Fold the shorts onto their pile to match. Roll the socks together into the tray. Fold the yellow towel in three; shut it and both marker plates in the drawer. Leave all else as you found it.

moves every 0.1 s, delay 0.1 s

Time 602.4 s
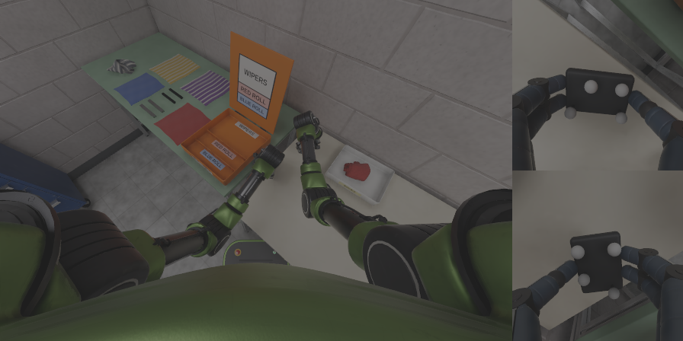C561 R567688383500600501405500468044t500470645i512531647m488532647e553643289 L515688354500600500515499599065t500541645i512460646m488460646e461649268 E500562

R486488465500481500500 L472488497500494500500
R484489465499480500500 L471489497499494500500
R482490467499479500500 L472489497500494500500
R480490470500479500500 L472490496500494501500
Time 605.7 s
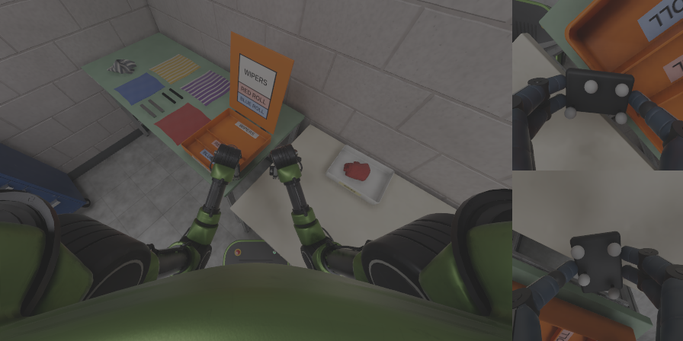C561 R525676346500600500490500400044t500470645i512531647m488532647e553653254 L474676346500600500489500599065t500541645i512460646m488460646e448653253 E500562

B486494492
B481491489
B475489485
B470487482
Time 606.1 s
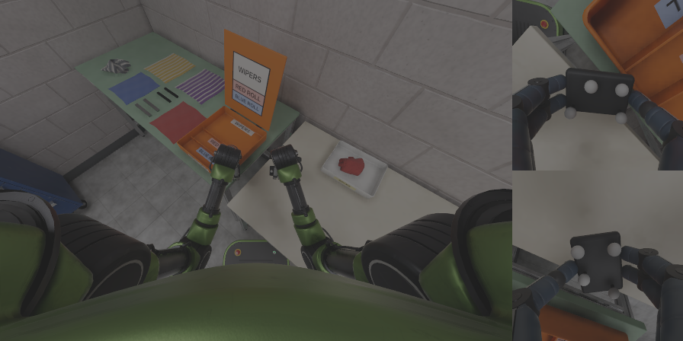C561 R525676346500600500490500400044t500470645i512531647m488532647e553653253 L474676346500600500489500599065t500541645i512460646m488460646e448653253 E500562

B465485479
Rt500516496i500485496m500484496 B460483476
B455481473
R501499498 B451480471
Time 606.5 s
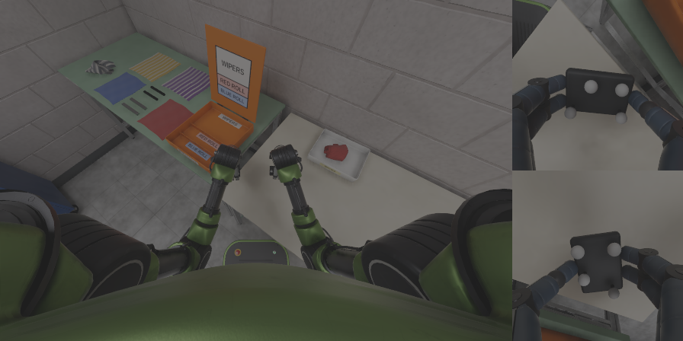C561 R525676346500600500490500400044t500470645i512531646m488532647e553653253 L474676346500600500489500599065t500541645i512460646m488460646e448653253 E500562

B448478469
B444476466
B441475464
B438475463
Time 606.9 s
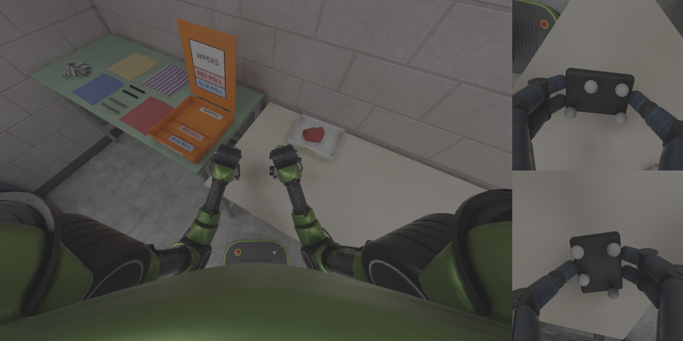C561 R525676346500600500490500400044t500470645i512531646m488532646e553653253 L474676346500600500489500599065t500541645i512460646m488460646e448653253 E500562

B436474462
B434473461
B432472460
B431472459
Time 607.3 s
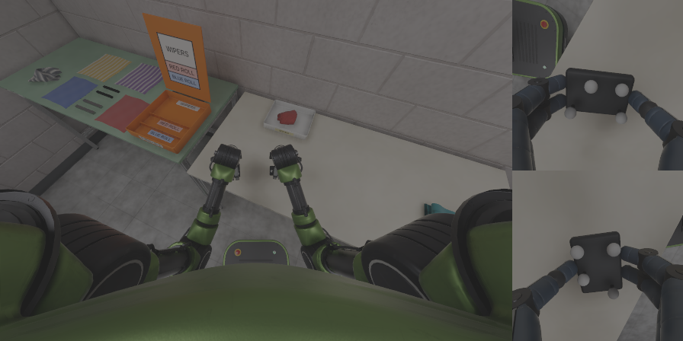C561 R525676346500600500490500400044t500470645i512531646m488532646e553653254 L474676346500600500489500599065t500541645i512460646m488460646e448653253 E500562

B432472459
B432472459
B432472459
B434473460
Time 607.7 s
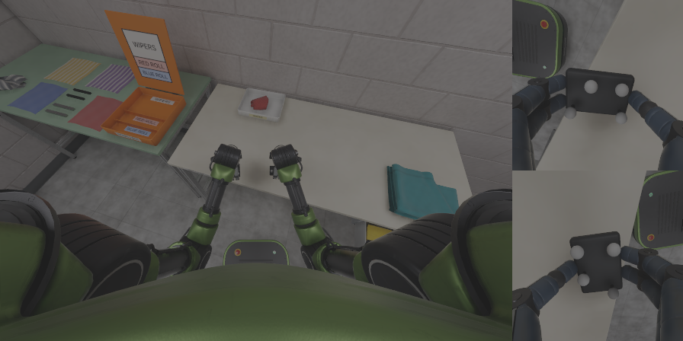C561 R525676346500600500491500400044t500470645i512531646m488532646e552653254 L474676346500600500489500599065t500541645i512460646m488460646e448653254 E500562

B436474461
B437474463
B440475464
B443476466
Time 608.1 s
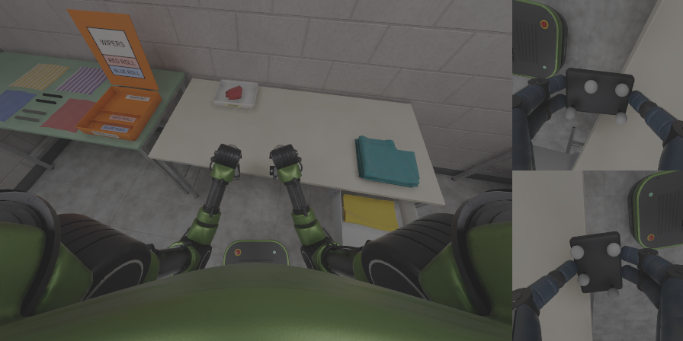C561 R525676346500600501491501400044t500470645i512531646m488532646e552653254 L474676346500600500489500599065t500541645i512460646m488460646e448653254 E500562

B447478468
B450479471
B455481473
B459483475
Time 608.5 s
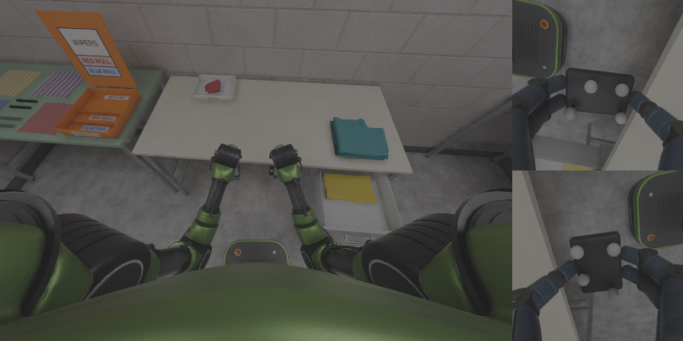C561 R525676347500600501491501400044t500470645i512531646m488532646e552653255 L474676347500600500489500599065t500541645i512460646m488460646e448653254 E500562

B464485478
B469486481
B474488484
B479491488
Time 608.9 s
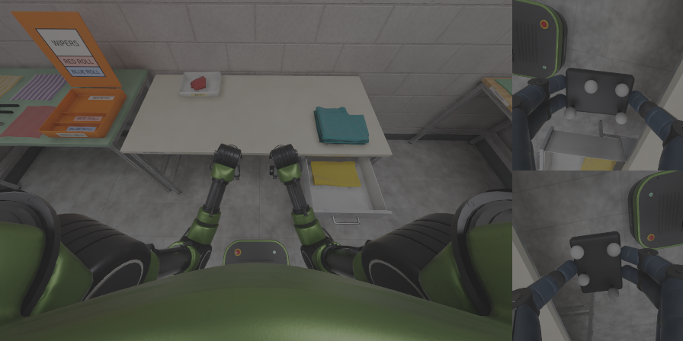C561 R525676347500600501490501400044t500470645i512531646m488532646e552653255 L474676347500600500489500599065t500541645i512460646m488460646e448653255 E500562

B485494491
B491496494
hold
B500495500
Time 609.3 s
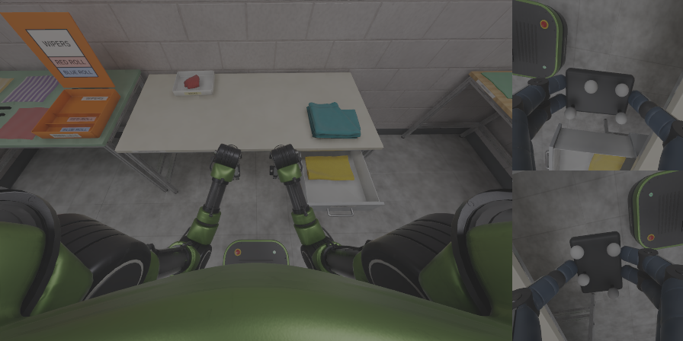C561 R525676347500600501491501400044t500470645i512531646m488532646e553653255 L474676347500600500489500599065t500541645i512460646m488460646e448653255 E500562

B500489500
B500480500
B500472500
B500464500
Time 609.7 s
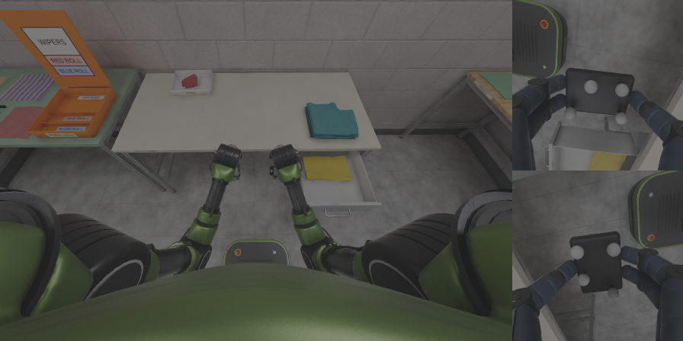C561 R526676346500600500490500400044t500470645i512531646m488532646e554653254 L475676346500600500489500599065t500541645i512460646m488460646e450653254 E500562

B499457500
B499451500
B500445500
B500441500
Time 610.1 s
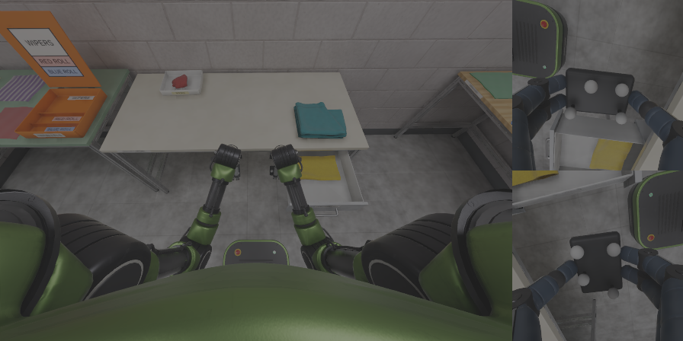C561 R525676346500600501490501400044t500470645i512531646m488532646e553653254 L475676346500600500489500599065t500541645i512460646m488460646e449653254 E500562

B500437500
B499434500
B499431499
B500430499
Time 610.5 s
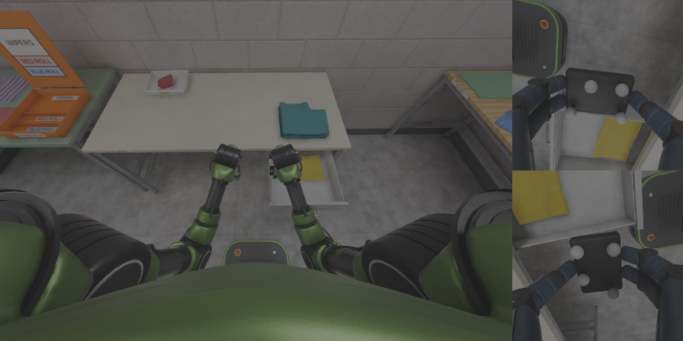C561 R525676346500600500490500400044t500470645i512531646m488532646e549653254 L474676346500600500489500599065t500541645i512460646m488460646e444653254 E500562

B500430500
B500431500
B499434500
B499437500
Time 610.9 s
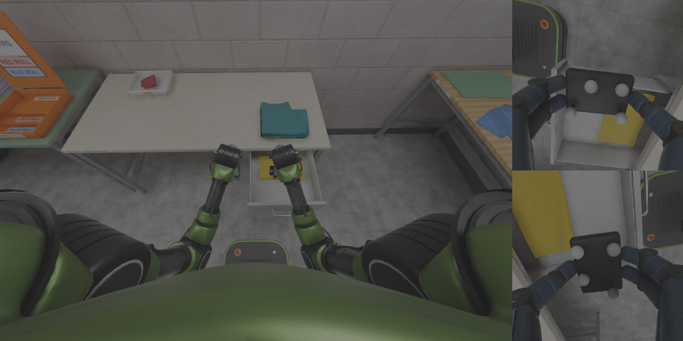C561 R525676346500600500490500400044t500470645i512531646m488532646e552653254 L474676346500600500489500599065t500541645i512460646m488460646e447653254 E500562

B499441500
B500445499
B500451499
B500457500
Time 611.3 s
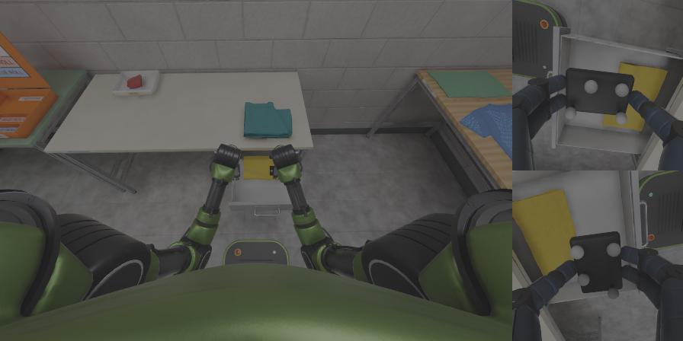C561 R525676346500600501491500400044t500470645i512531646m488532646e552653254 L474676346500600500489500599065t500541645i512460646m488460646e447653254 E500562

B500464500
B500472500
B500480500
B500488500
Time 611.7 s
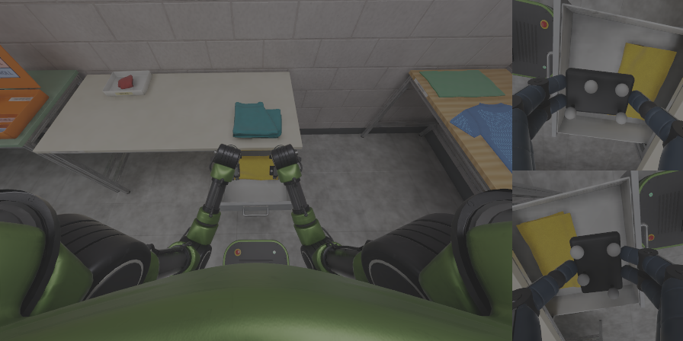C561 R524676346500600500491500400044t500470645i512531646m488532646e551653254 L474676346500600500489500599065t500541645i512460646m488460646e447653254 E500562

hold
hold
hold
R500502499 L500502499
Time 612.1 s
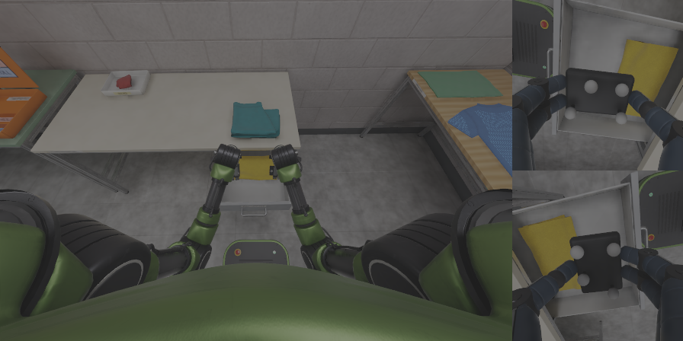C561 R525676346500600500491500400044t500470645i512531646m488532646e553653254 L474676346500600500489500599065t500541645i512460646m488460646e448653254 E500562

R501508499e500509500 L501508499e500509501
R501517499e500518501 L501517499e500518501
R500525499e500525500 L500525499e500525500
R500529499e500526499 L500529499e500526499
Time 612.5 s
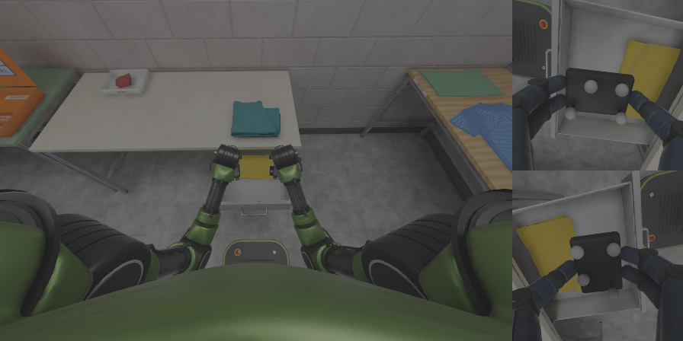C561 R525677346500600500490500400044t500470645i512531646m488532646e553653254 L474677346500600500489500599065t500541645i512460646m488460646e448653254 E500562

R500529499e501526499 L500529499e500526499
R500527499e500526499 L500527499t500483498i500517497m500516497e500526500
R500525499e500526500 L500525499e500526500
R500525499e500525500 L500525499e500525500
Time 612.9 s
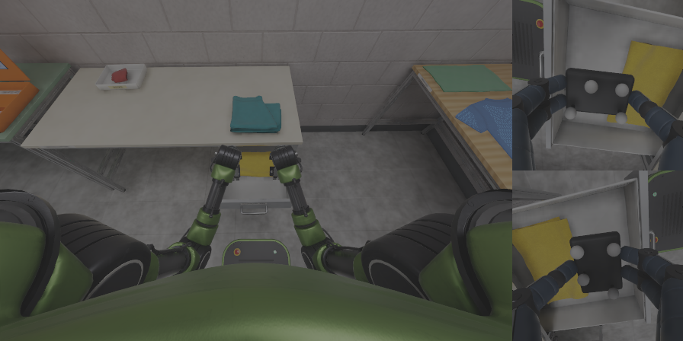C561 R525678346500600500490500400044t500470645i512531646m488532646e553653253 L474678346500600500489500599065t500542645i512461646m488460646e448653253 E500562

R500524499e500525501 L500524499e500525501
R500522499e499525501 L500522499e501525501
R500516499e499524503 L500516499e501524503
R500508499 L500508499
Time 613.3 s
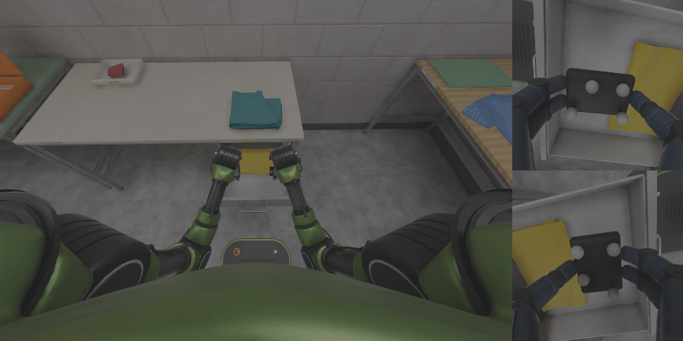C561 R525677346500600500490500400044t500470645i512531646m488532646e553653254 L474677346500600500489500599065t500542645i512461646m488461646e448653253 E500562

hold
hold
hold
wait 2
R496508500500499500500 L500508500500501500500
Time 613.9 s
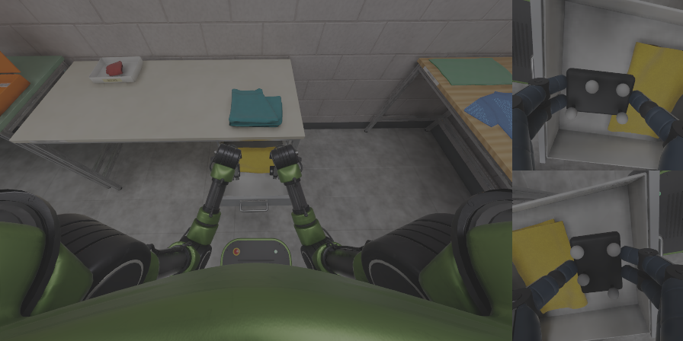C561 R525676346500600501490501400044t500470645i512531646m488532646e553653254 L474676346500600500489500599065t500542645i512461646m488461646e448653254 E500562

R492516501 L500516500
R490522501500498500500 L499522500500502500500
R489524501 L499524500500502500500
R490526501500498500500 L499525500500502500500
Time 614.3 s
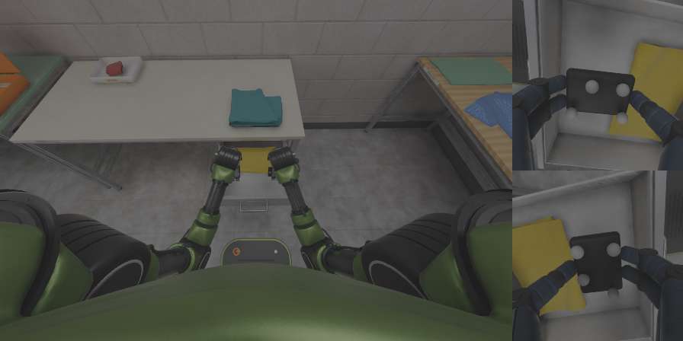C561 R522683347500600500492500400044t500470645i512531646m488532646e553653253 L474683347500600500491500600065t500542645i512461646m488461646e447653252 E500562

R491528500500498500500 L500527500500502500500
R493530500500498500500 L500529500500502500500
R496531500500498500500 L500532500
R498533500 L500533499501501500500
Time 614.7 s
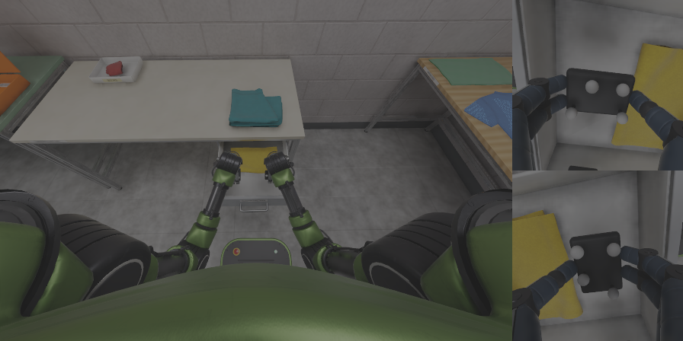C561 R519692347500600500494500400044t500470645i512531646m488532646e553653252 L474692347500600499493501600065t500542645i512461646m488461646e447653250 E500562

R500534499 L500534499
R500534499 L500534499
R501533499 L500534499
R500532499 L500532499
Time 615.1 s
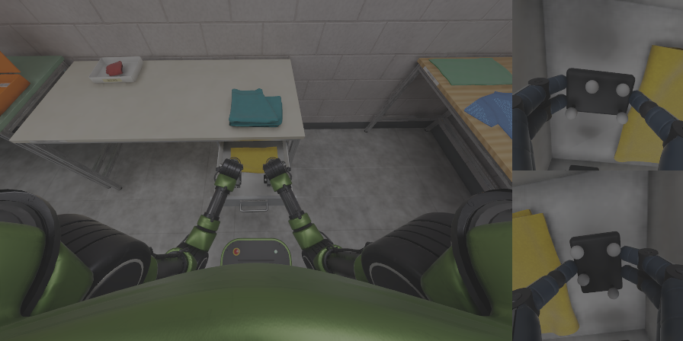C561 R519705347500600500495500400044t500470645i512531646m488532646e554653251 L474705347500600500494500600065t500542645i512461646m488461646e446653248 E500562

R500531499 L500531499
R500529499 L500529499
R500527499 L500527499
R500526499 L500525499
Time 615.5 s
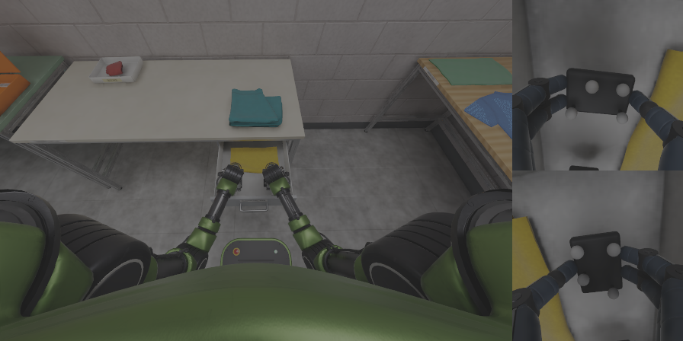C561 R519716347500600500495500400044t500470645i512531646m488532646e554653251 L474716347500600500494500600065t500542645i512461646m488461646e446653248 E500562

R500523499 L500523499
R500515499 L500515500
R500507499 L500507500
hold
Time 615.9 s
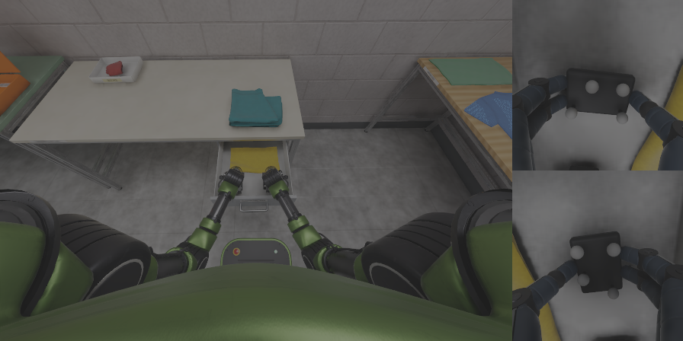C561 R519723347500600500495500400044t500470645i512531646m488532646e553653252 L474723347500600500494500600065t500542645i512461646m488461646e446653249 E500562

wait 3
R500499500
R501499500 L501499499
hold
hold
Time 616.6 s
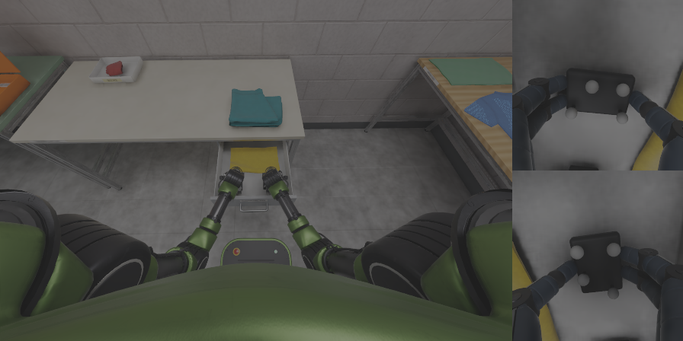C561 R519724347500600500495500400044t500470645i512531646m488532646e553653252 L474724347500600500494500600065t500542645i512461646m488461646e446653249 E500562

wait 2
R500500500 L500500500
R500501500 L500501500
R500502500 L500502500
R500502499 L500502499
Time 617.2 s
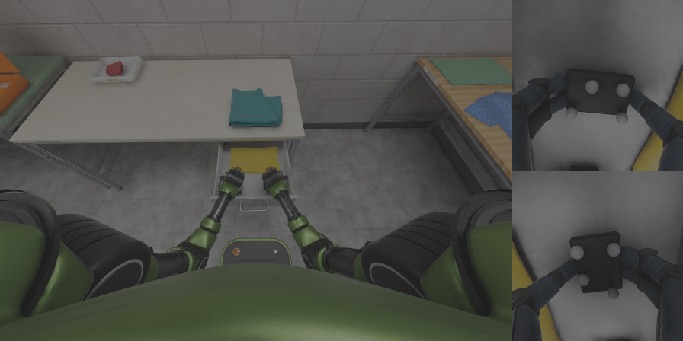C561 R519724347500600500495500400044t500470645i512531646m488532646e553653252 L474724347500600500494500600065t500542645i512461646m488461646e446653249 E500562

R500502499 L500502499
R500502499 L500502499
R500502499 L500502499
R500503499 L500502499
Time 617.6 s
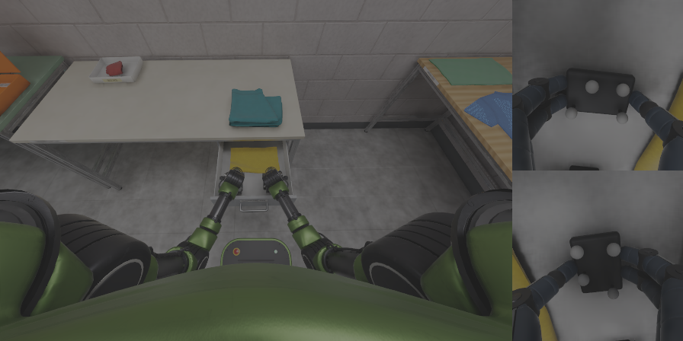C561 R519725348500600500495500400044t500470645i512531646m488532646e553653253 L474725347500600500494500600064t500542645i512461646m488461646e446653250 E500562

R500499500 L500499499
hold
hold
hold
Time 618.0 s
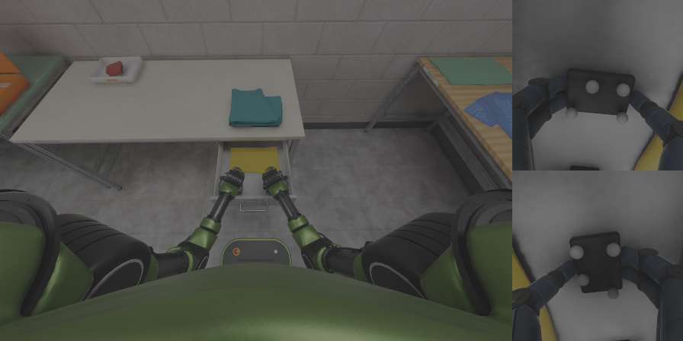C561 R519725348500600500495500400044t500470645i512531646m488532646e553653252 L474725347500600500494500600064t500542645i512461646m488461646e446653249 E500562

L501499499
hold
R501500499t500510498i500490498m500490498 Lt500488499i500510499m500510499
Rt500502500i500498500m500498500 Lt500497500i500502500m500502500
Rt500499500i500501500m500501500 Lt500501500i500499500m500499500
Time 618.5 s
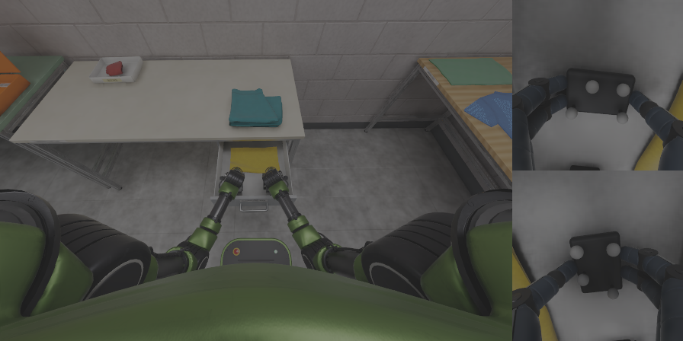C561 R519725348500600500495500400046t500468645i512531646m488532646e553653252 L475725347500600500494500600066t500543645i512460646m488460646e446653249 E500562

Rt500498500i500503500m500503500 Lt500502500i500498500m500498500
Rt500497500i500504500m500504500 Lt500503500i500497500m500497500
Rt500495500i500505500m500505500 Lt500505500i500494500m500494500
Rt500492500i500507500m500507500 Lt500505500i500493500m500494500
Rt500492500i500507500m500507500 Lt500503500
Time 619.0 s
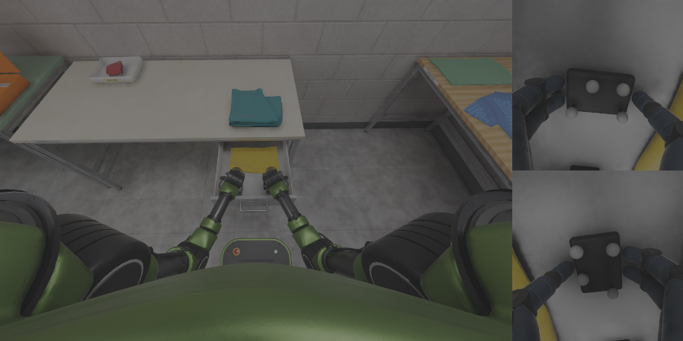C561 R520725348500600500495500400057t500463645i512536646m488537646e553653252 L475725347500600500494500600077t500549646i512455646m488454646e446653249 E500562

Rt500494500i500506500m500506500
Rt500499500i500505500m500505500
Ri500502500m500502500
Rt500505500i500496500m500496500
Rt500512499i500490500m500490500
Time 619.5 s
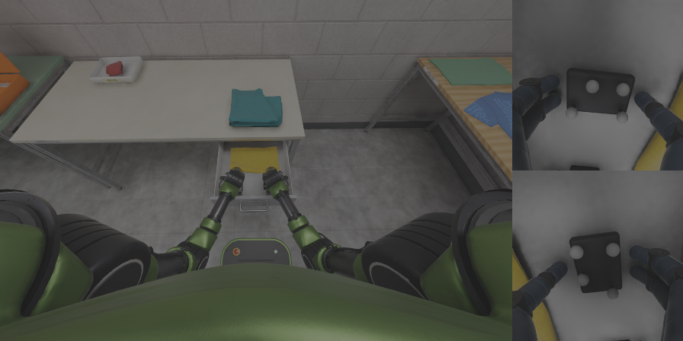C561 R520725348500600500495500400066t500459645i512542646m488543646e553653252 L475725347500600500494500600080t500550646i512452646m488453646e446653249 E500562

Rt500517497i500485499m500485499
Ri500489499
Rt500491501i500506500m500505500
Rt500488502i500508501m500507501
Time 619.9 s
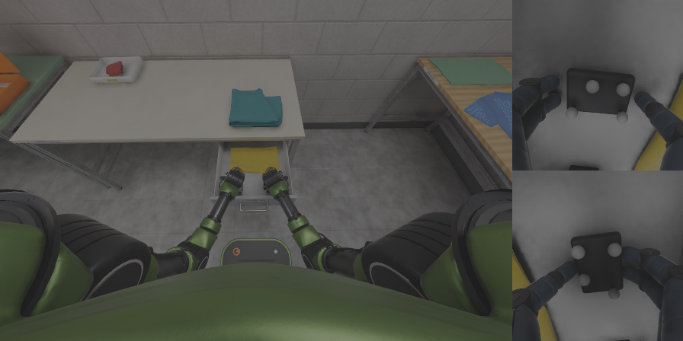C561 R520725347500600500495500400046t500470644i512533646m488534646e553653252 L475725347500600500494500600080t500550646i512452646m488453646e446653249 E500562

Rt500487502i500509501m500508501
Rt500495500
Rt500500499i500504500m500504500
R500500499t500502500
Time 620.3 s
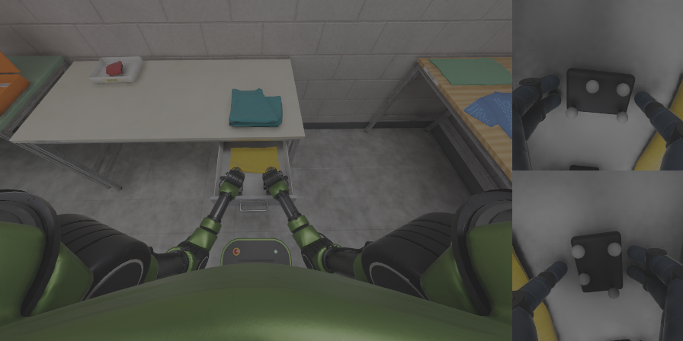C561 R520725348500600500495500400065t500459645i512541647m488541647e553653253 L475725347500600500494500600080t500550646i512452646m488453646e446653249 E500562

Rt500502500
R500497499i500501500m500501500 L500497499
R500490499i500499500m500499500 L500490499
R499482499i500498500m500498500 L500482499
R499476499i500497500 L500476500
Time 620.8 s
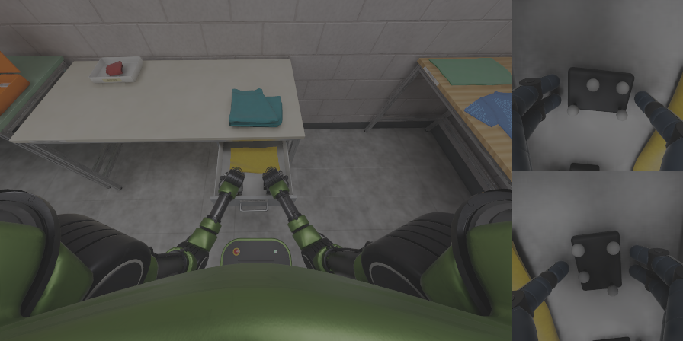C561 R519722347500600500495500400064t500460645i512541647m488541647e553653252 L475722347500600500494500600080t500550646i512452646m488453646e446653249 E500562

R499473500m500498500 L500474500
R500471500 L500472500499500500500
R500470500501500500500 L499470500500500500500
R501468499502500500500 L499467499502500500500
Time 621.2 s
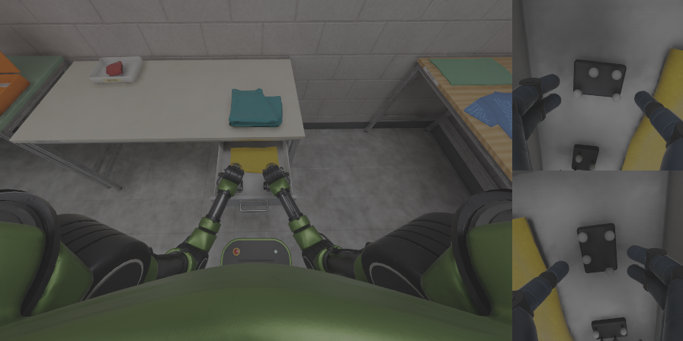C561 R519712348500600500495500400063t500460645i512539647m488540647e554653251 L474712347500600500494500600080t500550646i512452646m488453646e446653248 E500562

R501467498504500500500 L498466499504500500500
R502466497506500500500 L497466498506500500500
R502466497506500500500 L496467498506500500500
R503467497506500500500 L496468498506500500500
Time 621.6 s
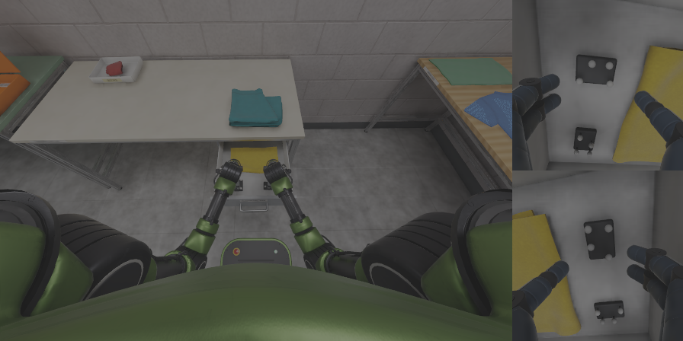C561 R520700347500600507495507400062t500460645i512539647m488540647e555653248 L473700347500600506494494600080t500550646i512452646m488453646e445653245 E500562

R503469497506500500500 L496469498506500501500
R504472497506500499500 L495471498505500501500
R504473497505500499500 L495473498505500501500
R504475497505500500500 L495474498505500500500
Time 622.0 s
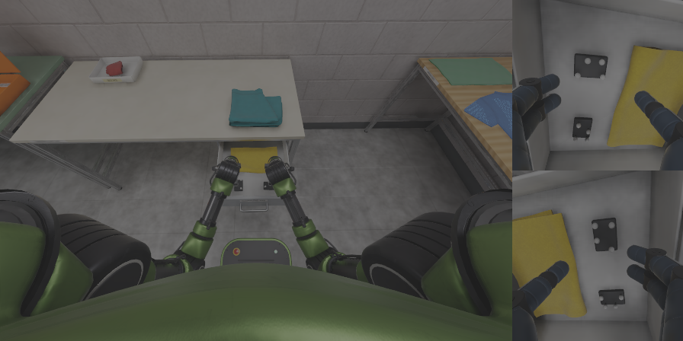C561 R521690347501599514495514401062t500460645i512539647m488540647e557653245 L472690347499599513494487599080t500550646i512452646m488453646e444653243 E500562

R504478497504500500500 L496478498504500500500
hold
R501494499 L499494499
hold
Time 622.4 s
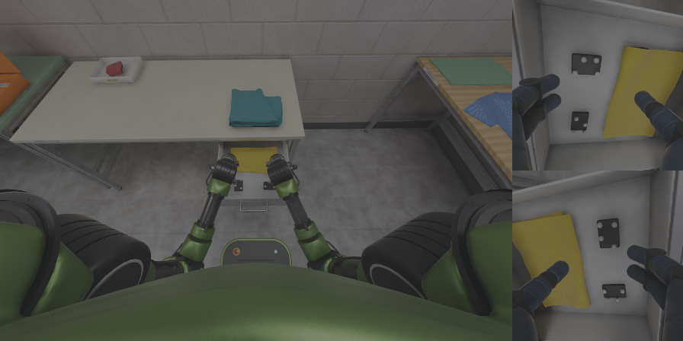C561 R522684346500598517495517402062t500460645i512539647m488540647e557653244 L471684347499599517494483598080t500550646i512452646m488453646e443653241 E500562

hold
R500499499
hold
hold
R499499499
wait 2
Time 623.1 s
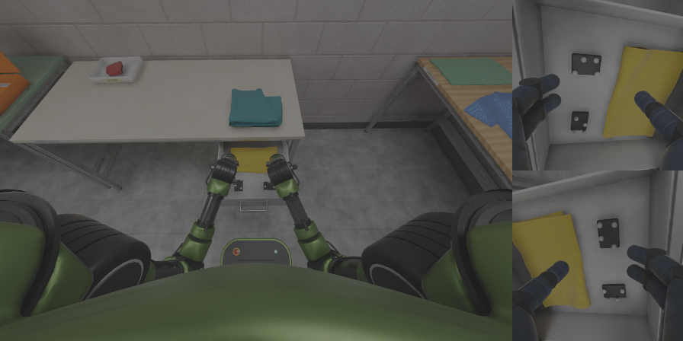C561 R522684346501599517495517402062t500460645i512539647m488540647e557653244 L471684347499599517494483598080t500550646i512452646m488453646e443653241 E500562

hold
R503499491504500500500t500505500i500495500m500495500
R505499482508500500500
R507500475510500499500t500505500i500495500m500495500
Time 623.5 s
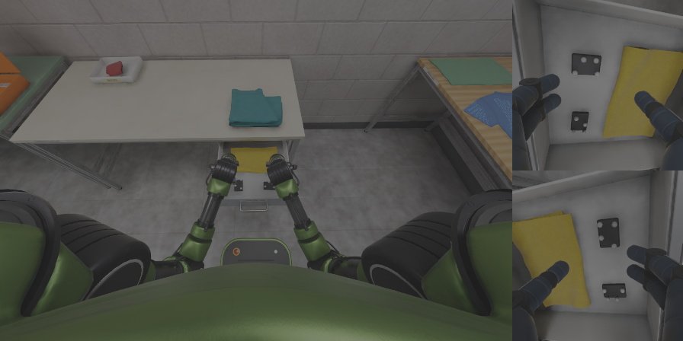C561 R522684345501598520495520402058t500462645i512537647m488537647e560653239 L471684346499599517494483598080t500550646i512452646m488453646e443653241 E500562

R507500474511500499500t500505500i500495500m500495500
R507501473511500499500t500505500i500495500m500495500
R507501473512500500500t500505500i500495500m500495500
R506501471512500500500t500505500i500495500m500495500
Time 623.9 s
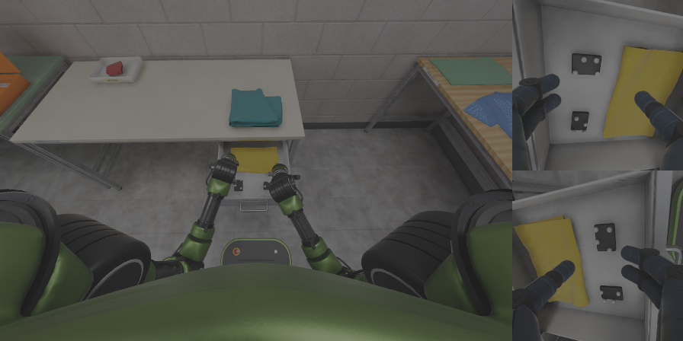C561 R525684336502595533496533406046t500468646i512532647m488532647e568650227 L471684347499599517494483598080t500550646i512452646m488453646e443653242 E500562

R506501470513500499500t500505500i500495500m500495500
R506502468514499499500t500505500i500494500m500495500
R505504466514499499500t500505500i500494500m500495500
R505508463514499499500t500505500i500494500m500495500
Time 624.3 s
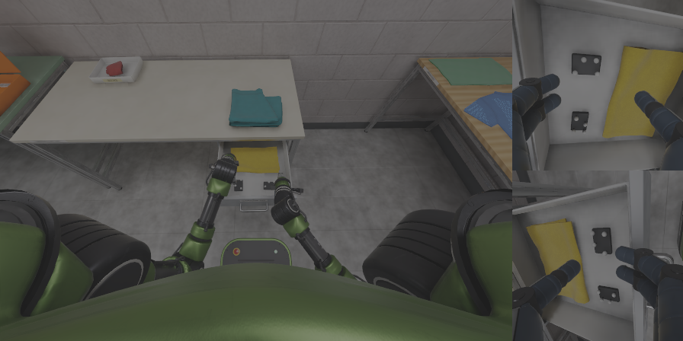C561 R527684326502588548496548412034t500474646i512525647m488526647e583644217 L471684347499599517494483598080t500550646i512452646m488453646e443653242 E500562

R504512462515499499500t500505500i500494500m500495500
R504516465515499500500t500505500i500494500m500495500
R503518471516499500500t500505500i500494500m500495500
R502521481515499500500t500505500i500494500m500495500
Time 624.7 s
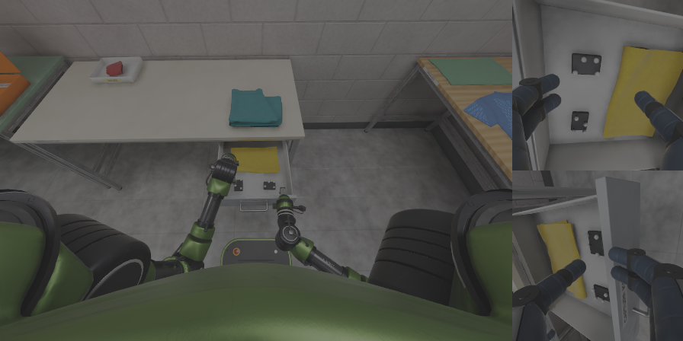C561 R529689313502578563498563422022t500480645i512518647m488520647e601638223 L471684347499599517494483598080t500550646i512452646m488453646e443653242 E500562

R501524488513498500500t500505500i500494500m500495500
R501528493511498500500t500505500i500494500m500495500
R501530495510498500500t500505500m500495500
R500530497509498500500t500504500m500494500
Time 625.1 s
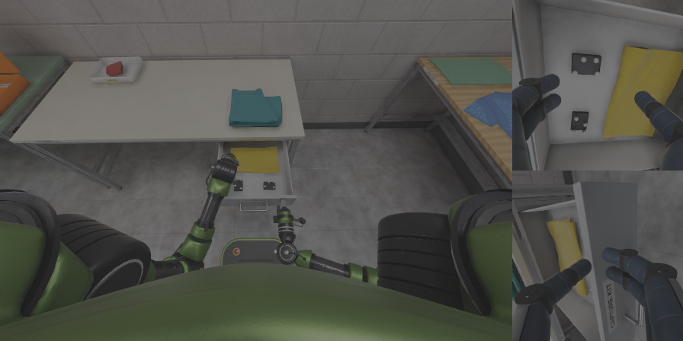C561 R530698309500567575499575433010t500486646i512511647m488514647e604639233 L471684347499599517494483598080t500550646i512452646m488453646e443653242 E500562

R500529498508498500500t500504499i500496499m500496499
R500527501506499500500t500501500i500499500m500497500
R500524504504500500500m500499500
R500522508i500501500
